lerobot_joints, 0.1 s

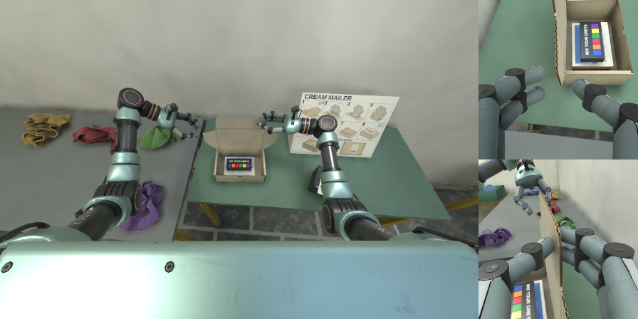R joints 23 11 78 94 -81 12, 589 -91 248, 21 97 -8, 98 -22 -1, 1, tips 0 -12 146, 12 7 147, -12 6 147. L joints 33 17 79 66 -103 9, 582 187 206, 7 -74 -67, -99 1 -11, 26, tips 0 22 145, 12 -21 146, -12 -21 146. Torso joints 766. Base. Head 0 58. Camera 123 0 713, 53 0 -85, 0 -100 0
{"right_j1.pos": 23.0, "right_j2.pos": 11.2, "right_j3.pos": 77.8, "right_j4.pos": 93.9, "right_j5.pos": -81.1, "right_j6.pos": 12.3, "right_grip.pos": 1, "right_thumb_x.pos": 0.0, "right_thumb_y.pos": -11.8, "right_thumb_z.pos": 145.7, "right_index_x.pos": 11.5, "right_index_y.pos": 6.6, "right_index_z.pos": 146.5, "right_middle_x.pos": -11.5, "right_middle_y.pos": 6.2, "right_middle_z.pos": 147.0, "left_j1.pos": 32.5, "left_j2.pos": 17.4, "left_j3.pos": 78.6, "left_j4.pos": 65.7, "left_j5.pos": -102.8, "left_j6.pos": 8.7, "left_grip.pos": 20, "left_thumb_x.pos": 0.0, "left_thumb_y.pos": 22.1, "left_thumb_z.pos": 145.4, "left_index_x.pos": 11.5, "left_index_y.pos": -20.9, "left_index_z.pos": 146.3, "left_middle_x.pos": -11.5, "left_middle_y.pos": -20.6, "left_middle_z.pos": 146.2, "t1.pos": 766.3, "forward.pos": 0.0, "left.pos": 0.0, "turn_left.pos": 0.0, "pan.pos": -0.1, "tilt.pos": 58.1}

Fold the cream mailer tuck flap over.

{"right_j1.pos": 23.0, "right_j2.pos": 11.2, "right_j3.pos": 77.8, "right_j4.pos": 93.9, "right_j5.pos": -81.1, "right_j6.pos": 12.3, "right_grip.pos": 0, "right_thumb_x.pos": 0.0, "right_thumb_y.pos": 9.2, "right_thumb_z.pos": 135.7, "right_index_x.pos": 11.5, "right_index_y.pos": -3.4, "right_index_z.pos": 140.5, "right_middle_x.pos": -11.5, "right_middle_y.pos": -7.8, "right_middle_z.pos": 140.0, "left_j1.pos": 32.5, "left_j2.pos": 17.4, "left_j3.pos": 78.7, "left_j4.pos": 65.7, "left_j5.pos": -102.8, "left_j6.pos": 8.8, "left_grip.pos": 21, "left_thumb_x.pos": 0.0, "left_thumb_y.pos": 22.0, "left_thumb_z.pos": 145.4, "left_index_x.pos": 11.5, "left_index_y.pos": -21.0, "left_index_z.pos": 146.3, "left_middle_x.pos": -11.5, "left_middle_y.pos": -20.9, "left_middle_z.pos": 146.3, "t1.pos": 766.3, "forward.pos": 0.0, "left.pos": 0.0, "turn_left.pos": 0.0, "pan.pos": -0.1, "tilt.pos": 58.1}
